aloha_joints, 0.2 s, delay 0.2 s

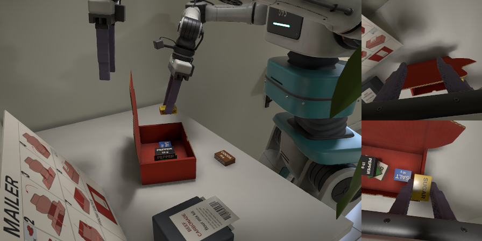R joints 91 28 -96 110 -108 81 -101, 470 -69 931, 30 3 -95, 9 -100 0, 38. L joints 107 1 -96 36 -79 96 -145, 623 67 1096, 10 0 -100, 0 -100 0, 68. Torso joints 383. Base. Camera 488 718 1256, -7 -90 -43, -100 9 -2
[1.864, 0.009, -1.676, 0.628, -1.373, 1.667, -2.527, 0.53, 1.585, 0.484, -1.681, 1.918, -1.892, 1.409, -1.762, 0.29, 0.383, 0.000, 0.000, 0.000]

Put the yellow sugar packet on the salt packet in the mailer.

[1.863, 0.008, -1.676, 0.628, -1.373, 1.667, -2.527, 0.53, 1.479, 0.275, -1.738, 1.709, -1.988, 1.343, -1.718, 0.28, 0.383, 0.000, 0.000, 0.000]
